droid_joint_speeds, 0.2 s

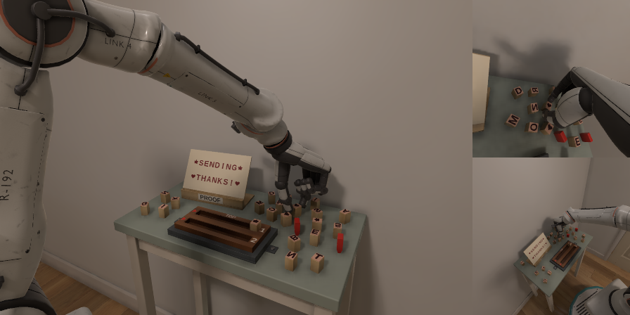R joints -7 12 107 -29 31 24, 682 57 857, 0 0 -100, 99 -16 1, 11, tips 21 43 177, 22 89 179, 9 61 105, -14 57 94, -31 56 84. Torso joints 352. Base. Camera 115 -397 1238, 60 73 -33, 77 -64 -3

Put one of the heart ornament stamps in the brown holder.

[0.00, 0.02, 0.02, 0.01, -0.04, 0.00, 0.96, 0.000, 0.000, 0.000, 0.000, 0.000, 0.000, 0.000, 0.000, -0.006, 0.000, 0.000, 0.000, 0.002, 0.000, -0.005, 0.000, 0.000, 0.000, 0.00]
